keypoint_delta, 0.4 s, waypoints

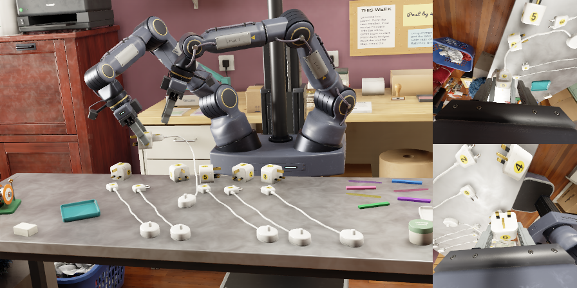R -238 396 1597, 50 87 4, -7 0 100, 49. L -173 336 1600, -42 91 -3, 7 0 -100, 56. Camera 526, -2 26 97, 100 7 0

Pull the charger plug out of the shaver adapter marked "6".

R500501500500499510501499490 L475554499
